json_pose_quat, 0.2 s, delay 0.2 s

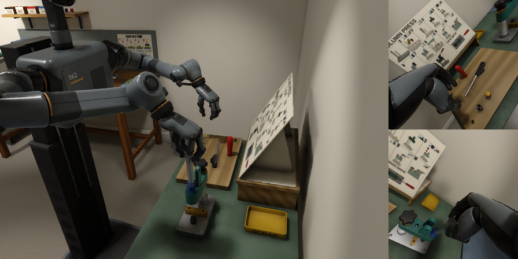R 574 -136 293, 2 0 -100, 100 3 2, 22, tips 17 25 123, 25 63 125, 6 63 125, -14 43 56. L 447 343 173, -1 0 -100, -97 24 1, 31, tips 17 -23 124, 26 -70 125, 6 -71 125, -13 -41 66. Base. Camera 865 -737 742, -36 80 -48, 92 39 -4
{"right": {"position": [0.574, -0.136, 0.293], "rotation": [0.007, 0.695, 0.718, 0.008], "gripper": 0.022, "thumb": [0.017, 0.025, 0.123], "index": [0.025, 0.063, 0.125], "middle": [0.006, 0.063, 0.125], "ring": [-0.014, 0.043, 0.056]}, "left": {"position": [0.447, 0.343, 0.173], "rotation": [0.004, 0.617, -0.787, -0.001], "gripper": 0.031, "thumb": [0.017, -0.023, 0.124], "index": [0.026, -0.070, 0.125], "middle": [0.006, -0.071, 0.125], "ring": [-0.013, -0.041, 0.066]}, "base": [0.000, 0.000, 0.000]}

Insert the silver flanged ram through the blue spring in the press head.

{"right": {"position": [0.573, -0.136, 0.271], "rotation": [0.008, 0.695, 0.719, 0.008], "gripper": 0.006, "thumb": [0.019, 0.046, 0.117], "index": [0.024, 0.050, 0.121], "middle": [0.006, 0.054, 0.120], "ring": [-0.013, 0.043, 0.057]}, "left": {"position": [0.447, 0.343, 0.174], "gripper": 0.032, "thumb": [0.017, -0.022, 0.124]}}
